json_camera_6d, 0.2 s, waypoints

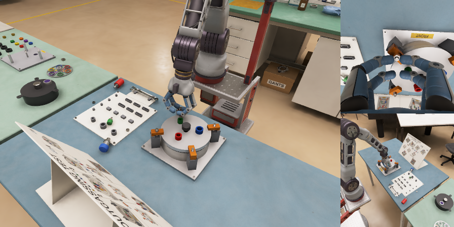R 30 -6 901, -9 83 55, 84 36 -40, 9, tips 19 -13 130, 18 12 131, -18 12 130, -18 -11 131. Base. Camera 665, 2 -77 -64
{"arm": {"position": [0.030, -0.006, 0.901], "rotation": [0.530, -0.426, 0.733, 0.843, 0.360, -0.400], "gripper": 0.009, "thumb": [0.019, -0.013, 0.130], "index": [0.018, 0.012, 0.131], "middle": [-0.018, 0.012, 0.130], "ring": [-0.018, -0.011, 0.131]}, "base": [0.000, 0.000, 0.000]}

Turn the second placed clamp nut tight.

{"arm": {"position": [0.038, -0.003, 0.900], "rotation": [0.143, -0.526, 0.838, 0.989, 0.112, -0.098], "gripper": 0.013, "thumb": [0.019, -0.015, 0.130], "index": [0.018, 0.013, 0.131], "middle": [-0.018, 0.008, 0.130], "ring": [-0.018, -0.006, 0.131]}, "base": [0.000, 0.000, 0.000]}
